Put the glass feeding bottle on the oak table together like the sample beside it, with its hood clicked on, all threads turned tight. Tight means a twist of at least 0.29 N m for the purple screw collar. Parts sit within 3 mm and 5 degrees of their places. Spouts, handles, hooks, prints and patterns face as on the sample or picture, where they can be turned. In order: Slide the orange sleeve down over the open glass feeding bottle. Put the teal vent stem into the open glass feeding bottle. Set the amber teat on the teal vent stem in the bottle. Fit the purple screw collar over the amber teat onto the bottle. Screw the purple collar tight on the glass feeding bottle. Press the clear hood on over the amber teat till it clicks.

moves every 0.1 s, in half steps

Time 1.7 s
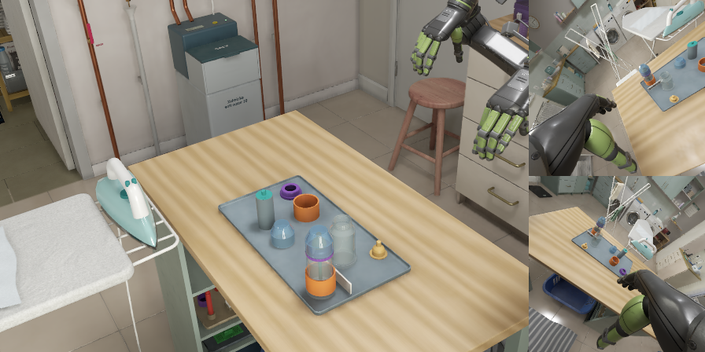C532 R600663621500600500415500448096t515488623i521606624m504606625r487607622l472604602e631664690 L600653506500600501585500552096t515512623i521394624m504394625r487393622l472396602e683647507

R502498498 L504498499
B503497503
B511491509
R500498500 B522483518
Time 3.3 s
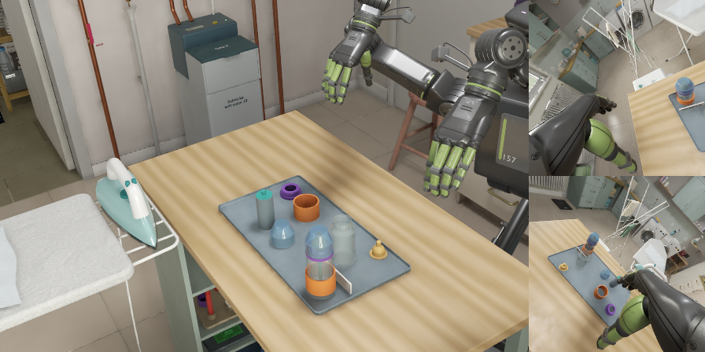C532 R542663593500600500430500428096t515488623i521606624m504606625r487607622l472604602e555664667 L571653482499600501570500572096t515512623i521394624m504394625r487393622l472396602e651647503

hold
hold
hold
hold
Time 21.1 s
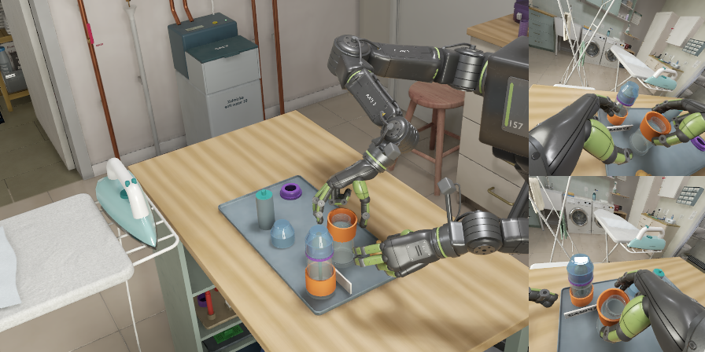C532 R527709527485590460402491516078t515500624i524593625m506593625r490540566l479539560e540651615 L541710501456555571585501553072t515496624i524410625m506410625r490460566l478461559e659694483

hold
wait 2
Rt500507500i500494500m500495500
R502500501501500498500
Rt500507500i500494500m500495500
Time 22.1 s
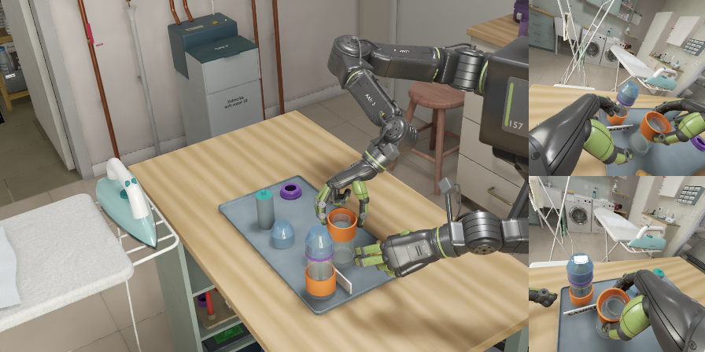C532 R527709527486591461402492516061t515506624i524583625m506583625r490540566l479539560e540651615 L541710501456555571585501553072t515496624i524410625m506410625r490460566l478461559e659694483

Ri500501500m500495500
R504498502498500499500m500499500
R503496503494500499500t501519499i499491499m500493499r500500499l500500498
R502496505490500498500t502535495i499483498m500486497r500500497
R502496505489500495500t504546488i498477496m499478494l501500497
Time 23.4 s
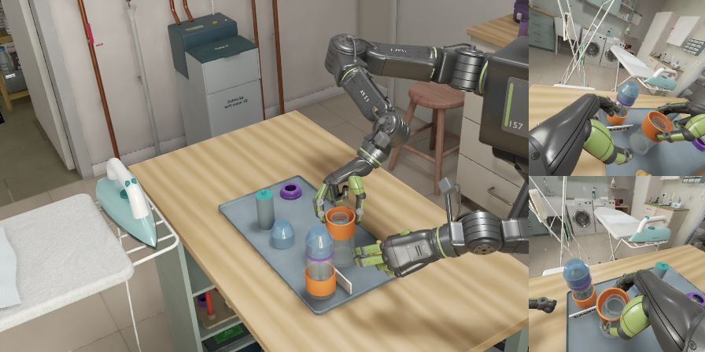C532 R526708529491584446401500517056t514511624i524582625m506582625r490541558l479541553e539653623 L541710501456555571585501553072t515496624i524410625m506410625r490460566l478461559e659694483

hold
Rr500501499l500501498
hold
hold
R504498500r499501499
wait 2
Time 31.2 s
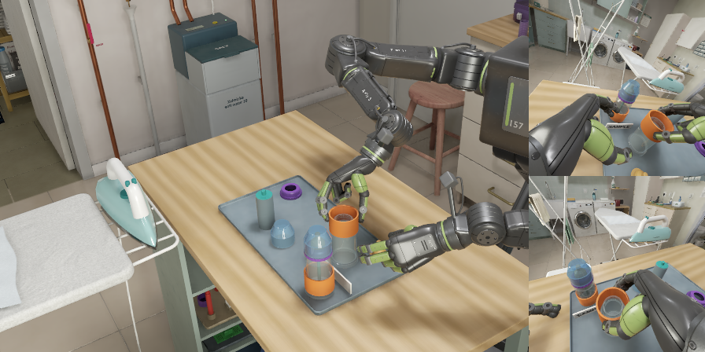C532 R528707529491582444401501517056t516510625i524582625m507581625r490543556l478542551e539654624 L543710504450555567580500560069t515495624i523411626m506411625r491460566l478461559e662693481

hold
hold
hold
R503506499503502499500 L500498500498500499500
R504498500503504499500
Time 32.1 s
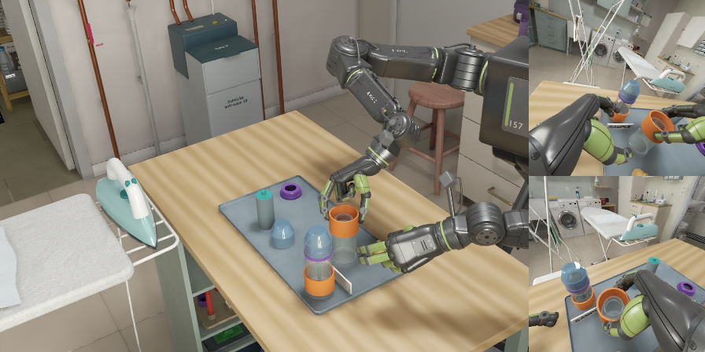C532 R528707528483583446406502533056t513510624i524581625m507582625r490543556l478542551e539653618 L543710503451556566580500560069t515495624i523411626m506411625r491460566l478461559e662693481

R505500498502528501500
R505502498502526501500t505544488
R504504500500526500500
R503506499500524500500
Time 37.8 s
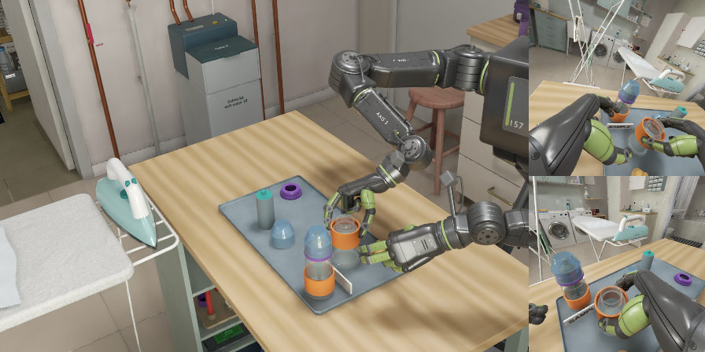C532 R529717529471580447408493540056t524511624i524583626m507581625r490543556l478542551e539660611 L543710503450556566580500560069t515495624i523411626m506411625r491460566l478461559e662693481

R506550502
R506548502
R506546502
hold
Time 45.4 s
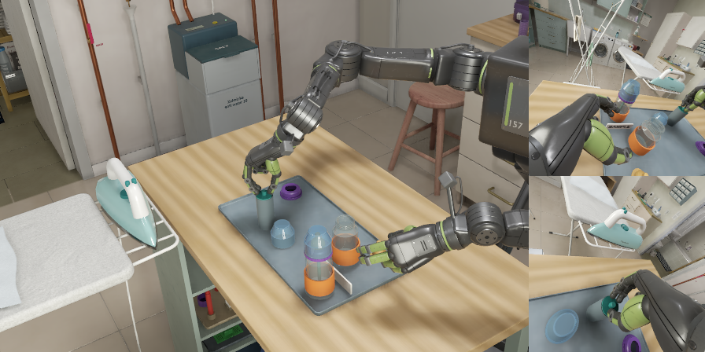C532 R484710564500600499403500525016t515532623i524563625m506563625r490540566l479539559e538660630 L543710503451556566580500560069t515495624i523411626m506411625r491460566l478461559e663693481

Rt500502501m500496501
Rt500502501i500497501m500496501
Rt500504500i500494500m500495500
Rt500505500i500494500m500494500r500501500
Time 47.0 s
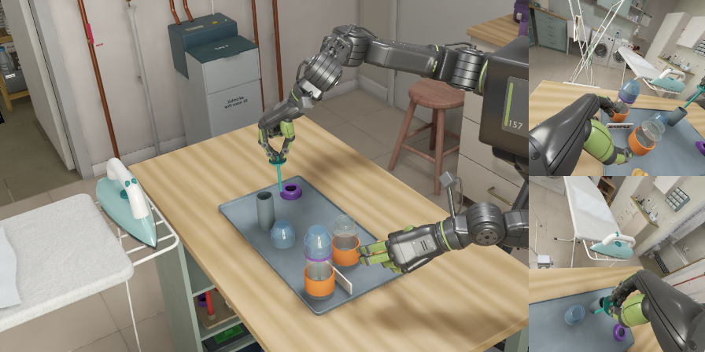C532 R497680553500600499403500524002t515538624i524555625m506554625r490540559l479539554e541647622 L543710503451556566580500560069t515495624i523411626m506411625r491460566l478461559e662693481

R581476437e513478449
R582484435e515480445
R582488435498500499500r500501498l500501498e516484442
R582492435e523478442
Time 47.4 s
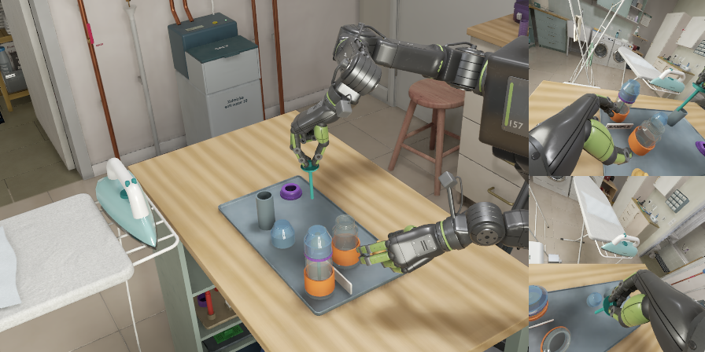C532 R514677539500600498403500524002t515538624i524555625m506554625r490541557l478541552e544642611 L543710503451556566580500560069t515495624i523411626m506411625r491460566l478461559e662693481

R580496436e529472438
R569502445r499501499l500501499e530470445
R556508456e525480456
R535512474e514494471
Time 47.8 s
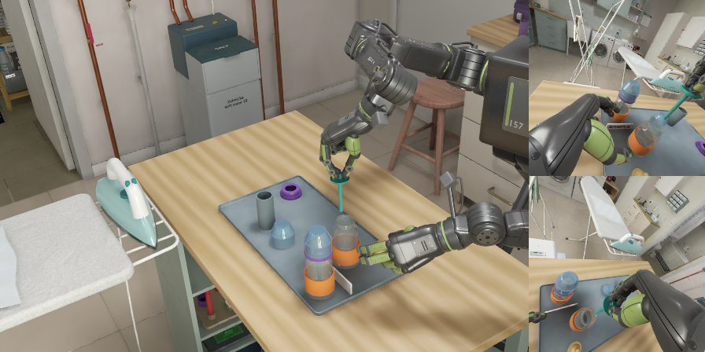C532 R528679527500600499403500524002t515538624i524555625m506554625r490542556l478542551e550637600 L543710503451556566580500560069t515495624i523411626m506411625r491460566l478461559e662693481

R518512488
R508508497
hold
hold
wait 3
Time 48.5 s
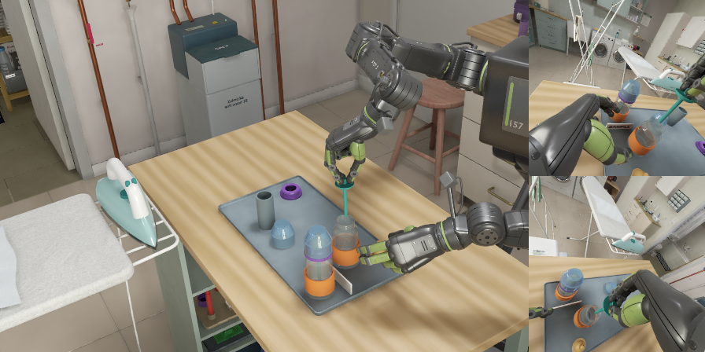C532 R529680526500600498403501524002t515538624i524555625m506554625r490542556l478542550e550637598 L543710503451556566580500560069t515495624i523411626m506411625r491460566l478461559e662693481

hold
R501496503
hold
R501498503
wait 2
R504516502498500504500
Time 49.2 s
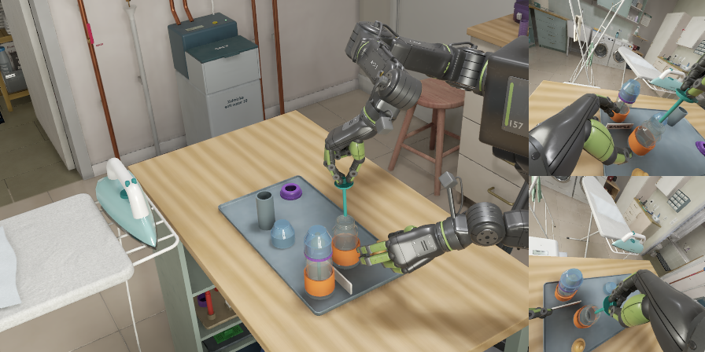C532 R529681527500600498403500524002t515538624i524555625m506554625r490542556l478542550e550637598 L543710503451556566580500560069t515495624i523411626m506411625r491460566l478461559e662693481

R506536502
R505556504498500504500
R503566503
R502568501
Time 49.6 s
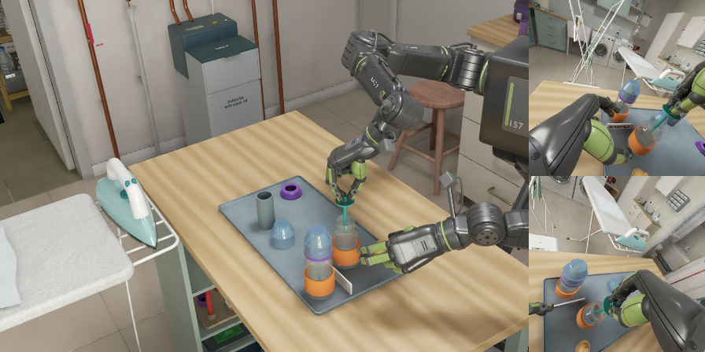C532 R529694527498600497403498524002t515538624i524555625m506554625r490542556l478542550e548642599 L543710503451556566580500560069t515495624i523411626m506411625r491460566l478461559e662693481

R502560501e494524493
R502542501
R504524502
R504516502
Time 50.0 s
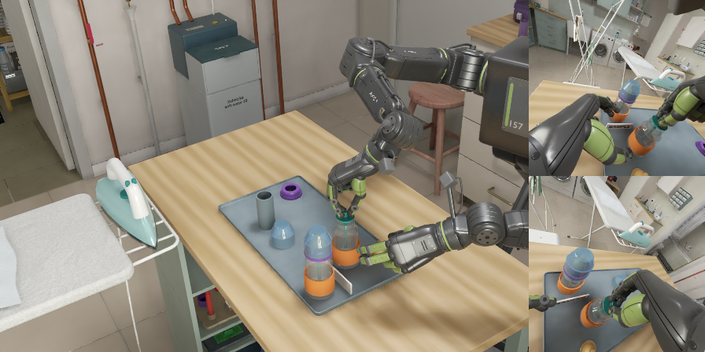C532 R529703527498600497403498524002t515538624i524555625m506554625r490542556l478542550e546646598 L543710503451556566580500560069t515495624i523411626m506411625r491460566l478461559e662693481

R502514501
hold
R502500501
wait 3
Rt500506498i499496499m500497499 L502498501t500501500i500499500m500499500
R501498503t500501500i500499500m500499500 L503498499
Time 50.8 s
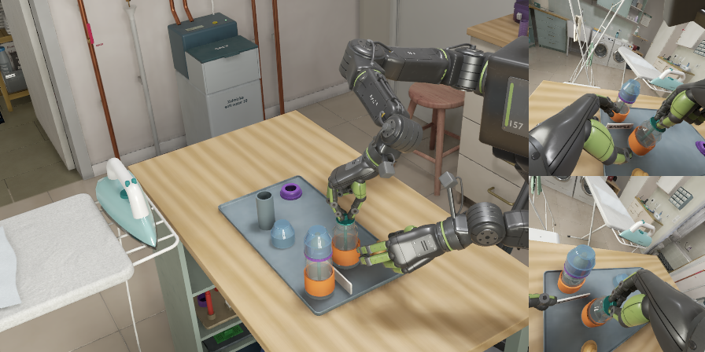C532 R529704527498600497403498524002t515537624i524555626m506554625r490542556l478542550e546647598 L543710503451556566580500560070t515495624i523411626m506411625r491460566l478461559e662693481

Rt500498500i500502500m500502500 L503496497
R502494501t500496500i500504500m500504500 L507494494
R502482501t500489500i501513500m500513500r500499502l500499501 L517490481
R506462501500504500500t500481500i500522499m500523499r500498506l501498505 L525486467500502500500
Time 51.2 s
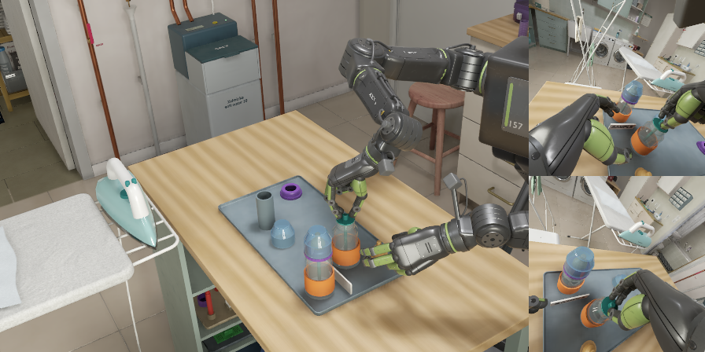C532 R529702527498600497403499525018t515530624i524564626m506562625r490542557l478541551e546647598 L546709500451556566580500560070t515496624i523411626m506410625r491460566l478461559e664693480

R520436504500512500500t500486500i500515499m500517500r500499505l500498504 L521492461500508500500
R536420507501518498500t500493500m500508500r500499503l501498506e525450487 L511502463502512501500
R558432512501522498500i499500500r500500502e539430484 L503506473502512501500
R572464515501522498500r500500502l501499504e545432482 L500506485499508502500
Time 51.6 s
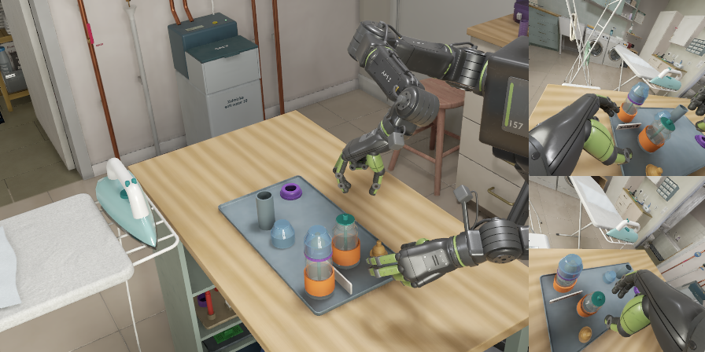C532 R539688529498600498408499538041t515519624i524575625m506575625r490540562l479539557e552636596 L547710493456555570585500553070t515496624i523411626m506410625r491460566l478461559e665693480

R561524515501522498500r500500502e530468476 L501502494499504502500
R544576510501522498500i500499500r500500502e509512469
R525602507501522498500r500500502e496542463 L499500502
R513606506501522498500r500500502e492554464
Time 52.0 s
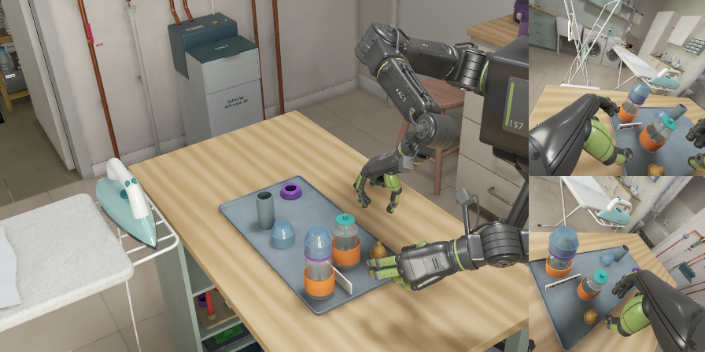C532 R547705530499600499415500553040t515519624i523574625m506575625r490540564l479539559e555636590 L547710492456555571585500552070t515496624i523411626m506410625r491460566l478461559e664694481

R507594505501520498500r500500502e492556468
R506578502501518498500e497548472
R504554502500512500500
R501530503500506500500
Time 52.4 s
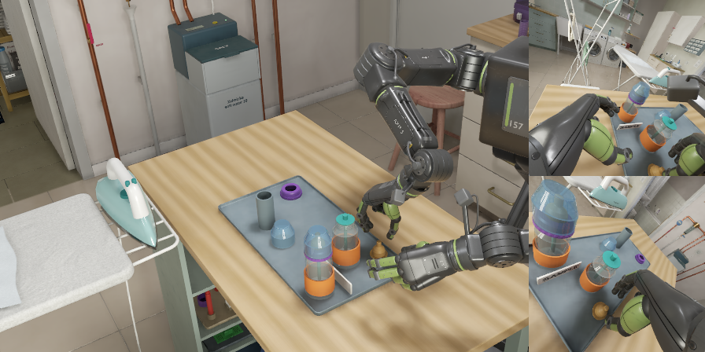C532 R548720531499600500422500563040t515519624i523574625m506575625r490540566l479539559e554646585 L547710492456555571585500552070t515496624i523411626m506410625r491460566l478461559e664694481

R501512503
hold
hold
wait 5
L500498504
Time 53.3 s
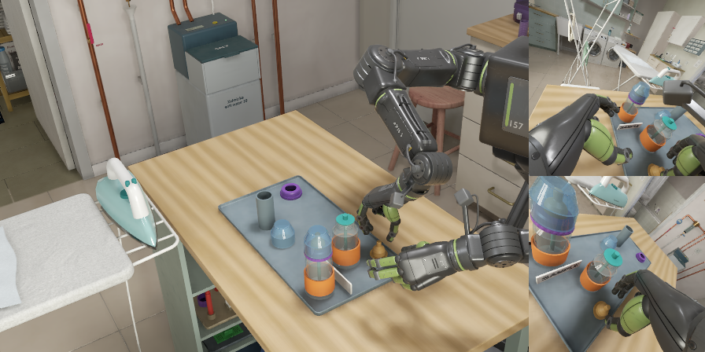C532 R548721531500600500422500563040t515519624i523574625m506575625r490540566l479539559e554647584 L547710492456555571585500552070t515496624i523411626m506410625r491460566l478461559e664694481

hold
hold
hold
R501514503
R501532503500502500500
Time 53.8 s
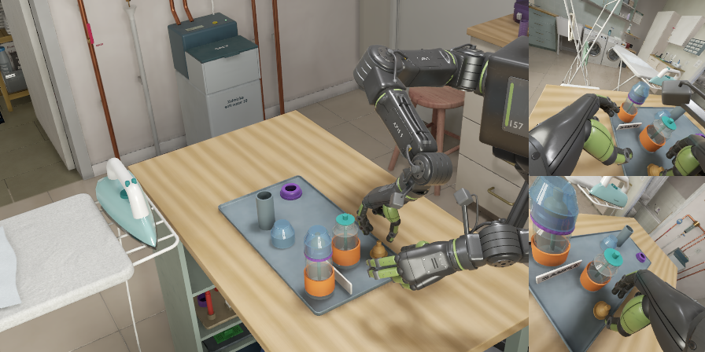C532 R548722531500600500422500563040t515519624i523574625m506575625r490540566l479539559e553648584 L547710492456555571585500552070t515496624i523411626m506410625r491460566l478461559e664694481

R502540501
R502540501
R501530503
R501520503
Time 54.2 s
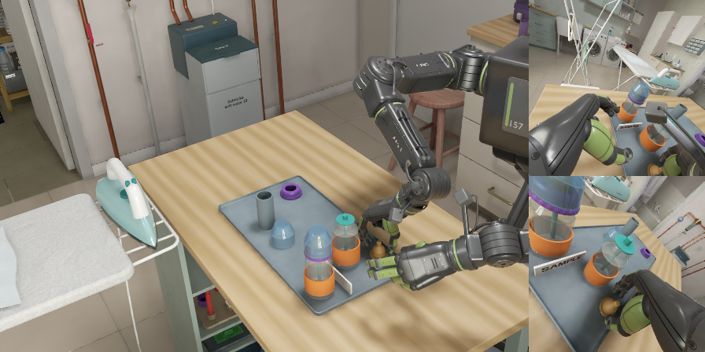C532 R548731531500600500423500564040t515519624i523574625m506575625r490540566l479539559e553653582 L547710492456555571585500552070t515496624i523411626m506410625r491460566l478461559e664694481

R501508503
hold
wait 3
R502498501t500505500i500496500m500495500
R502500501500498500500
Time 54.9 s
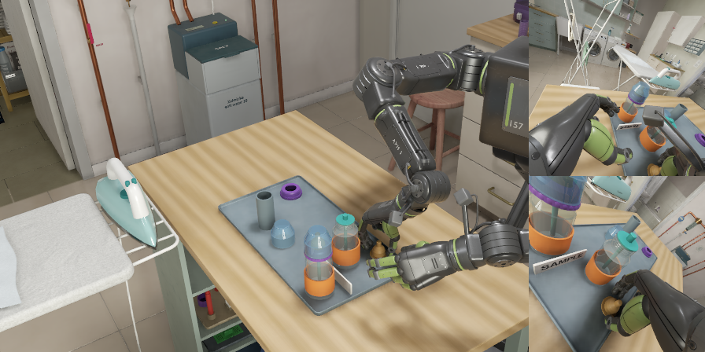C532 R548732531500600500423500564038t515520624i523573625m506574625r490540566l479539559e553654582 L547710492456555571585500552070t515496624i523411626m506410625r491460566l478461559e664694481

Ri500496500m500495500
Rt500504500i500496500m500495500
Rt500504500i500496500m500495500
Ri500496500m500495500
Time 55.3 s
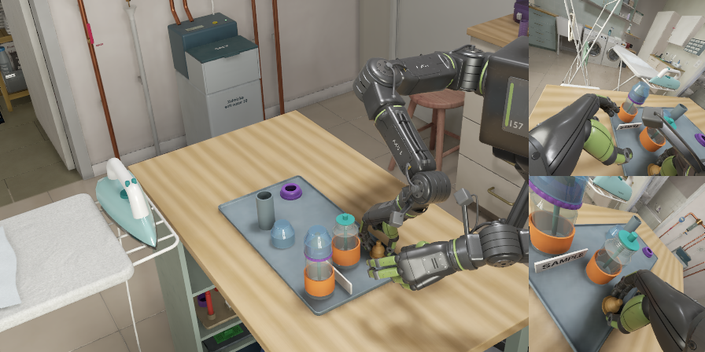C532 R548733531500600500422500563027t516526624i523568625m506567625r490540566l479539559e553654582 L547710492456555571585500552070t515496624i523411626m506410625r491460566l478461559e664694481

R501496503t499504500i500496500m500495500
R501492503t499499500i500496500m501500500
R501472503500498500500t500504499i500499500m500499499e503480503
R502448501500492500500t501510497i500498499m500497498r500500498l500501499
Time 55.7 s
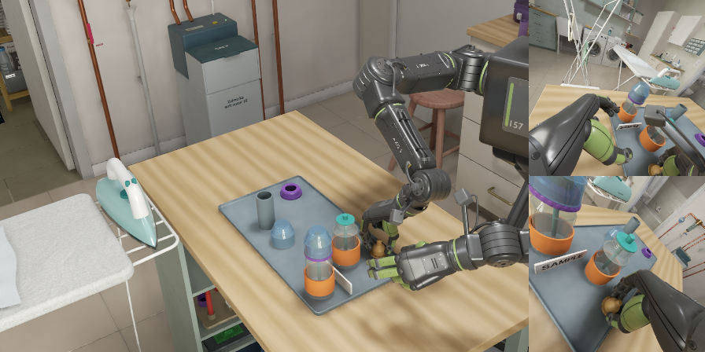C532 R548730531500600500422500563025t515525625i524565625m507565625r490540566l479539559e553652583 L547710492456555571585500552070t515496624i523411626m506410625r491460566l478461559e664694481

R500420500500484500500t502516496i499496499m499494498r500500497l501500497
R499400502500478500500i499494498m500493498
R497388501500474500500i499493498r500500497l501501497e505438535
R496388500500474500500m500492497r500500497l501501497e508440536
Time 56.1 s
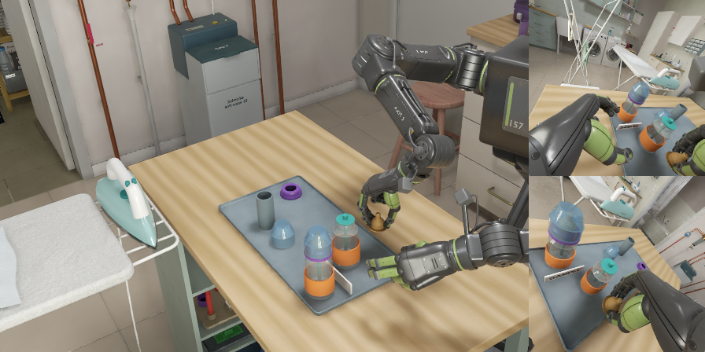C532 R548710531500600500413500550022t516529624i524566625m507564625r490540563l479539556e553640589 L547710492456555571585500552070t515496624i523411626m506410625r491460566l478461559e664694481

R494388499500474500500e509446534
R491388501500474500500r500500497l500500498e509452534
R490388498500472500500e512456533
R486390498500474500500m499494498r500501497l500500498
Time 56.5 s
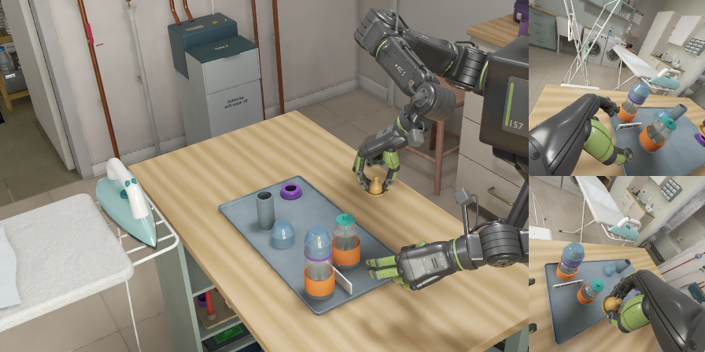C532 R546686530500600500405500531022t516528624i524566625m506564625r490540559l479540554e556628598 L547710492456555571585500552070t515496624i523411626m506410625r491460566l478461559e664694481

R481390498500474500500
R473396497500472500500
R455424494501472503500r500501498l500501499
R439464489501474503500
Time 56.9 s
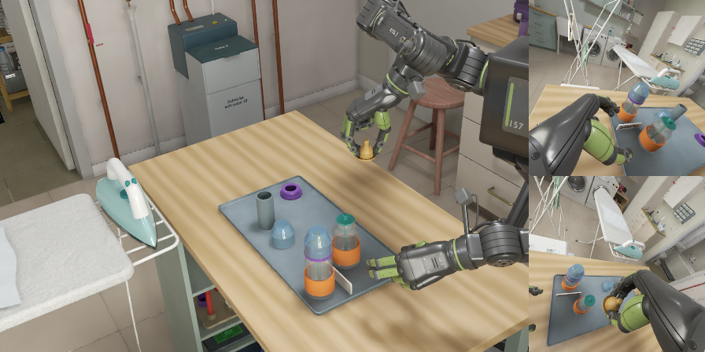C532 R539664529500600500401500510021t516528624i524566625m506564625r490541557l479540552e557623603 L547710492456555571585500552070t515496624i523411626m506410625r491460566l478461559e664694481

R447528491500474500500e478522515 L500498500
R464582493500472500500r499502499l500501499e467536521
R479606498500472500500e462546523
R491606501500474500500e465548520
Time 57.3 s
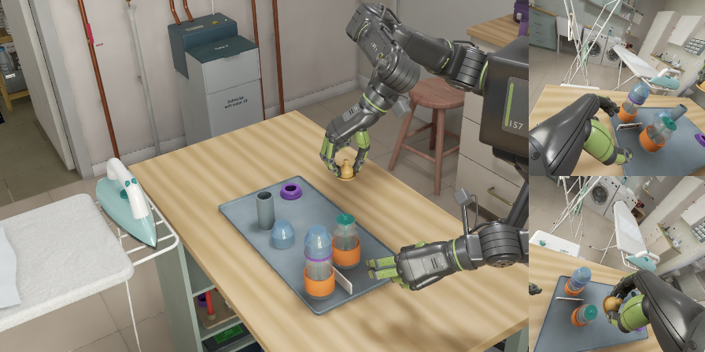C532 R530678527500600500401501489021t516528624i524566625m506564625r490543556l478541551e551630607 L547710492456555571585500552070t515496624i523411626m506410625r491460566l478461559e664694481

R497596501497476501500e471544516
R500582500497480501500e477538512
R501556503500486500500
R504532502500492500500
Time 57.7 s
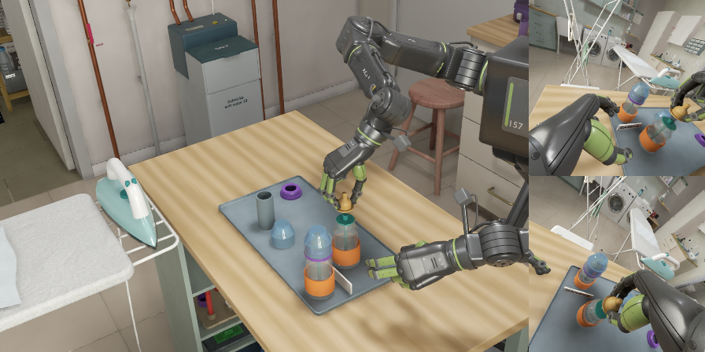C532 R529696527500600500403500475021t516528624i524566625m506564625r490543556l478542551e546638610 L547710492456555571585500552070t515496624i523411626m506410625r491460566l478461559e664694481

R504512502500496500500
hold
hold
hold
hold
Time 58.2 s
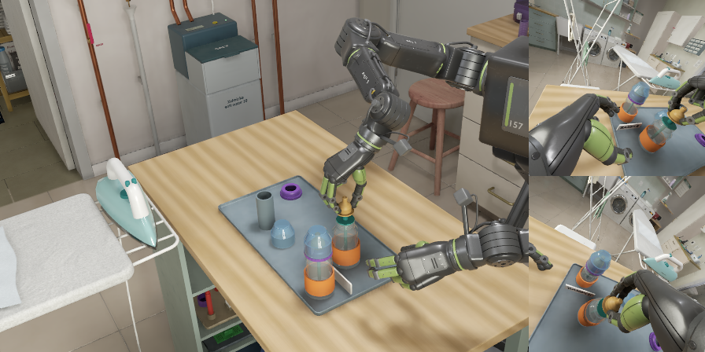C532 R529698527500600500404500473021t516528624i524566625m506564625r490543556l478542551e545639611 L547710492456555571585500552070t515496624i523411626m506410625r491460566l478461559e664694481

R502504501496500498500
R504512502494500498500
R504516502
R502514501497500501500t500513497
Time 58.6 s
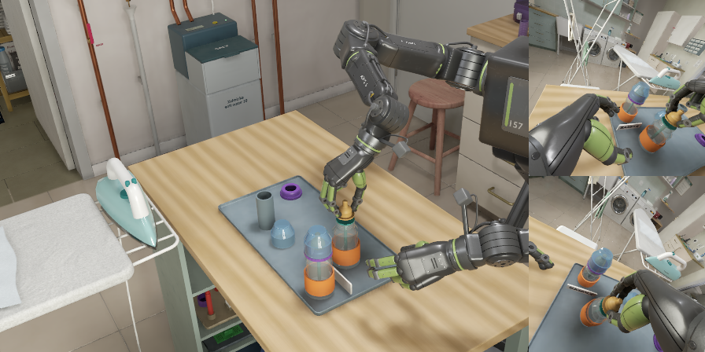C532 R529701527501600497404500473021t516528624i524566625m506564625r490543556l478542551e544641611 L547710492456555571585500552070t515496624i523411626m506410625r491460566l478461559e664694481

R502514501
R502514501500500500500
hold
hold
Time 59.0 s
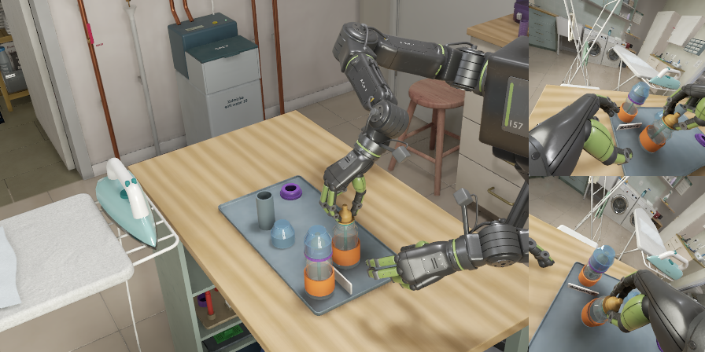C532 R529703527501600497404500473021t515528624i524565625m506564625r490543556l478542551e544642611 L547710492456555571585500552070t515496624i523411626m506410625r491460566l478461559e664694481

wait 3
Rt500507498i499497499m500497499
Rt501500500i500499500m500499500
R502496501t500498500i500502500m500502500
R502494501t500496500i500504500m500504500
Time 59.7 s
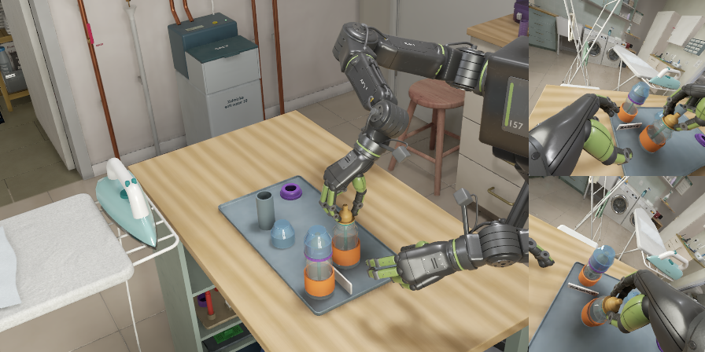C532 R529703527501600497404500473025t516526624i524567625m506565625r490543556l478542551e544642611 L547710492456555571585500552070t515496624i523411626m506410625r491460566l478461559e664694481

R502482501t500490500i500511500m500512500r500499502l500499501
R500466504500498500500t500481500i500519500m500520500r501496504l501498505
R494448519500492500500t500485500i500515500r500499505l500499504
R485444539500486500500i500508500m501509500r500499503l501498504e499482554
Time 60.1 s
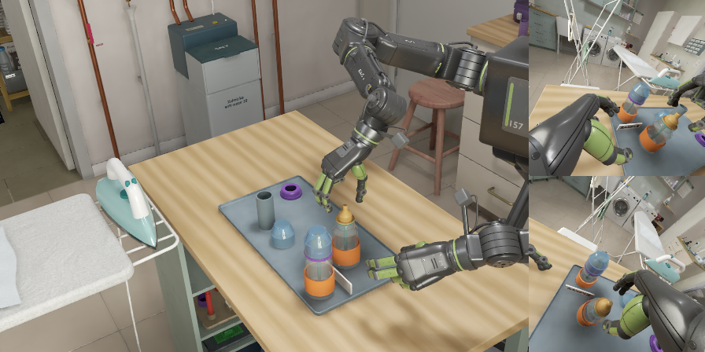C532 R528695530501600497405500469060t515510624i524585625m506584625r490541560l478540555e544640614 L547710492456555571585500552070t515496624i523411626m506410625r491460566l478461559e664694481

R473468567500476500500r500501505l501499504e492498586
R464498589500470500500l501499504
R460516598500468500500l500501503
R460522598501466503500r500500502l500500502
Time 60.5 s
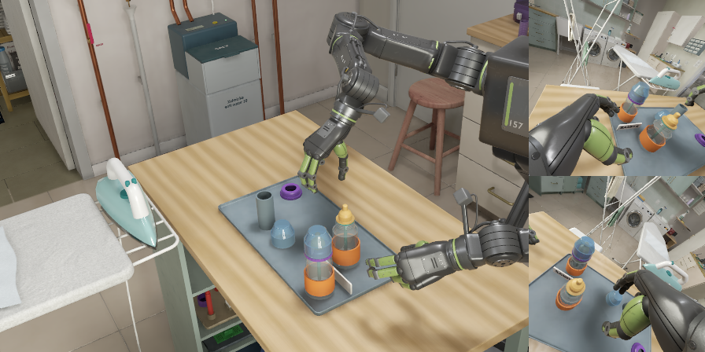C532 R520695549502600497414500448062t515508624i524585625m507585625r490541564l479539559e542644637 L547710492456555571585500552070t515496624i523411626m506410625r491460566l478461559e664694481

R462528595501466503500l500500501
R463532591502466501500r500499501
R463534591502466501500r500499501
R465536592502466501500
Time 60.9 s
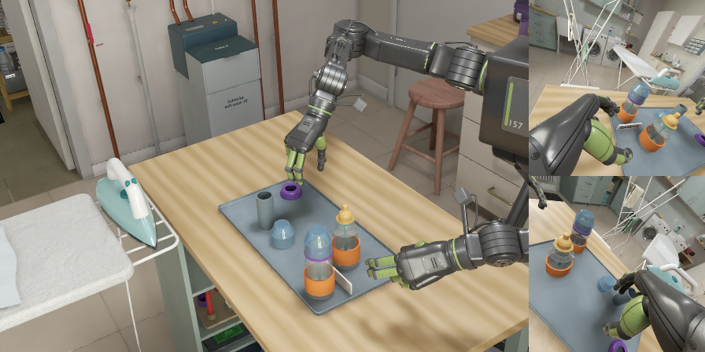C532 R511703569501600498431499428062t515508624i524585625m507585625r490540566l478539560e545657660 L547710492456555571585500552070t515496624i523411626m506410625r491460566l478461559e664694481

R466540590502466501500
R465544587502466501500
R466550584502466501500
R469554578501466503500
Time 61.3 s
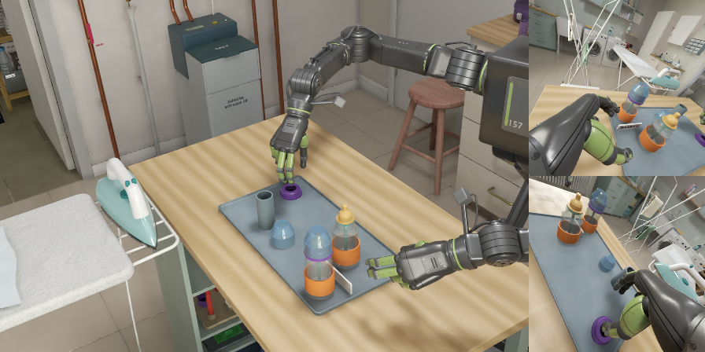C532 R503714588501600498451499413062t515508624i524585625m507585625r490540566l478539560e552666673 L547710492456555571585500552070t515496624i523411626m506410625r491460566l478461559e664694481

R475556563501470503500
R484554548502476501500
R493540525502484501500
R498526510500490500500
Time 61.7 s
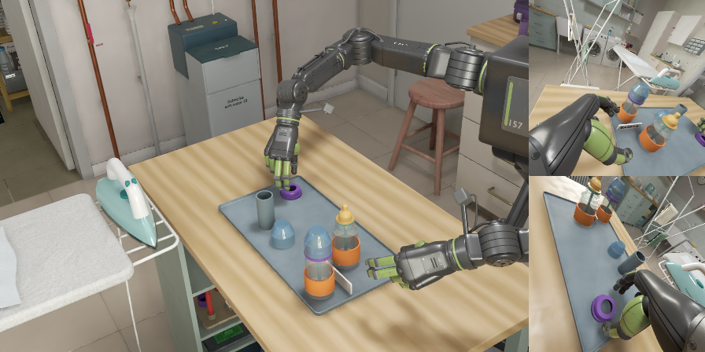C532 R499725596501600499465499406062t515508624i524585625m507585625r490540566l478539560e554669677 L547710492456555571585500552070t515496624i523411626m506410625r491460566l478461559e664694481

R502510501
hold
hold
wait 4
R503496497
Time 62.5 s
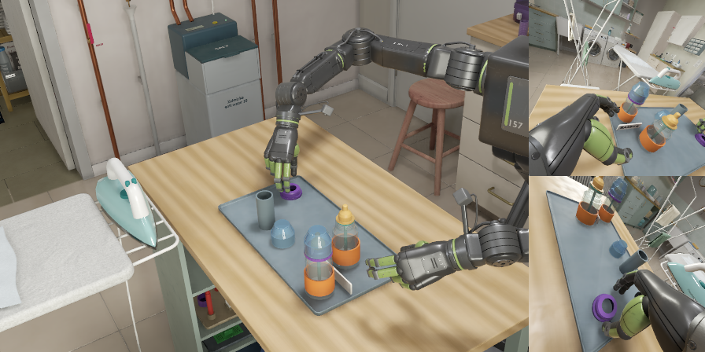C532 R499726596501600499467499406062t515508624i524585625m507585625r490540566l478539560e554669676 L547710492456555571585500552070t515496624i523411626m506410625r491460566l478461559e664694481

hold
hold
hold
R506512496499498502500
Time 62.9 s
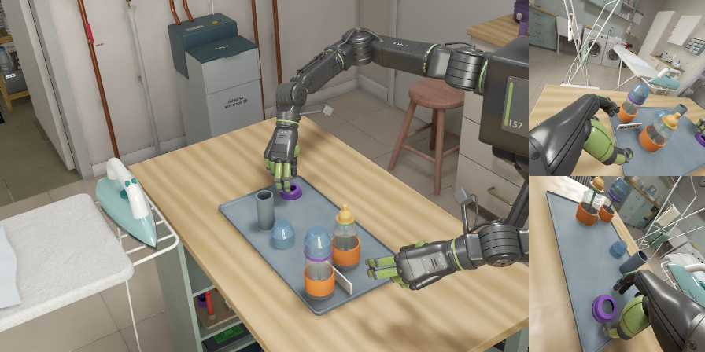C532 R499726596501600498467499406062t515508624i524585625m507585625r490540566l478539560e554669676 L547710492456555571585500552070t515496624i523411626m506410625r491460566l478461559e664694481

R507528494
R506528496
R503518499
R502508501
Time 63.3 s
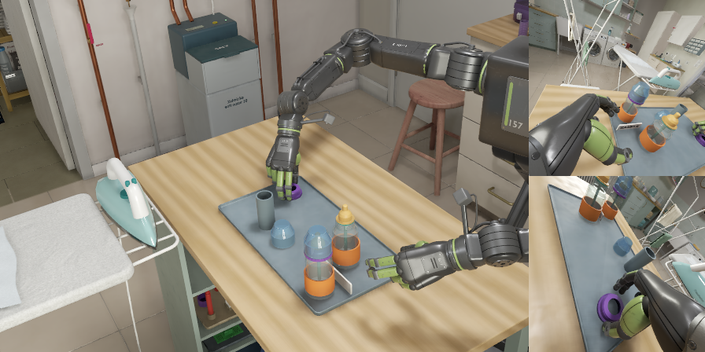C532 R499732595500600498467499406062t515508624i524585625m507585625r490540566l479539560e553669675 L547710492456555571585500552070t515496624i523411626m506410625r491460566l478461559e664694481

hold
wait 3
R504498502t500505500i500495500m500495500
R504500502
Rt500505500i500495500m500495500
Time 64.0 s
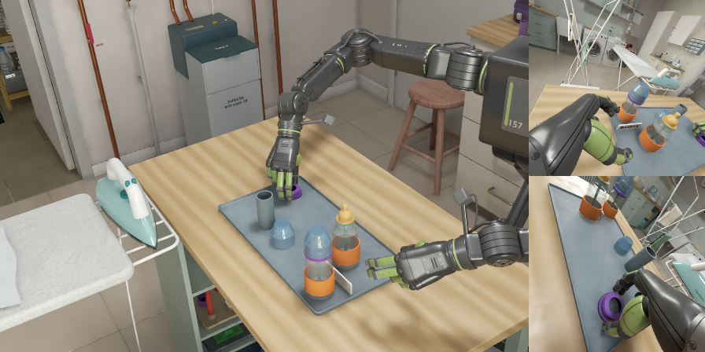C532 R499732595500600498467498406055t515512624i524581625m507582625r490540566l478539560e553670675 L547710492456555571585500552070t515496624i523411626m506410625r491460566l478461559e664694481

Rt500504500i500495500m500495500
Rt500504500i500495500m500495500
Rt500499500i500495500m500495500
R502496501i500495500m499500500
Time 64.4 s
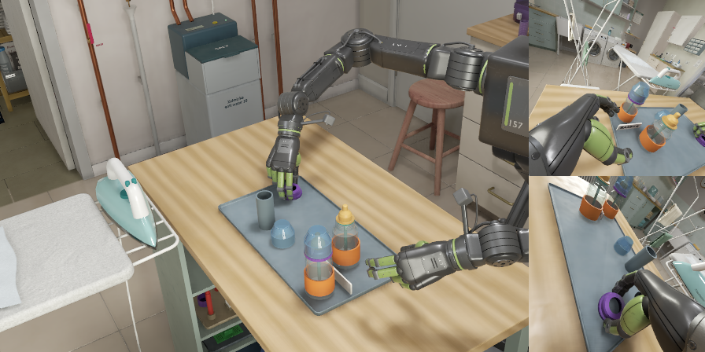C532 R499732595500600498467498406049t515513624i524576625m507577626r490540566l479539560e553670675 L547710492456555571585500552070t515496624i523411626m506410625r491460566l478461559e664694481

R502492501i500495500m500501500
R503476499500496500500i500495500
R504456495500492500500t500501500i500499500m500499500
R510436482500482500500t501517498i499494498m500492498r500500499l500500499
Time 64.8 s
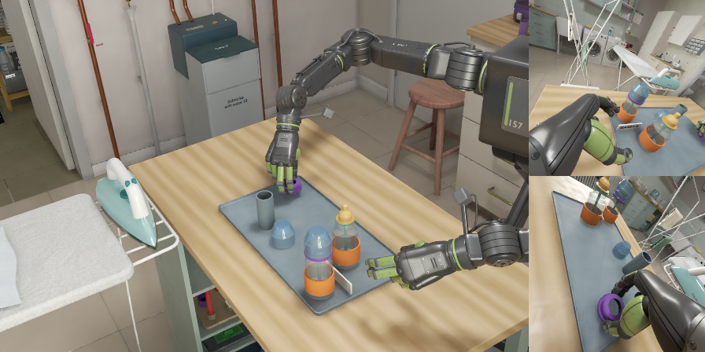C532 R500726595501600498472499404049t515511624i524573626m506577625r490540566l478539560e553669676 L547710492456555571585500552070t515496624i523411626m506410625r491460566l478461559e664694481

R516424468500472500500t502532494i498487497m499485496r500500497l501500497
R520422452499466502500t503541488i498480494m499482493
R525430441500464500500r500500497l501501497
R530438435500464500500t504539488i498477494m500479493r500500497l501501497
